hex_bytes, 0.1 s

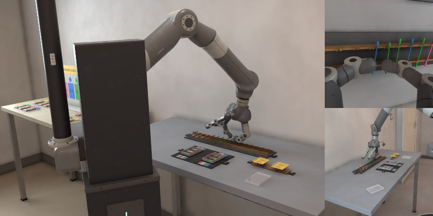R 291 540 1523, -18 97 18, -69 -26 68, 7, tips 0 -16 158, 30 125 157, 0 14 160, -30 122 160. Base. Camera 580, -1 24 97, 100 5 0

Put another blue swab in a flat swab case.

7F87FB81F7FE7ED851F48800800800800800800800800800800800800800800800
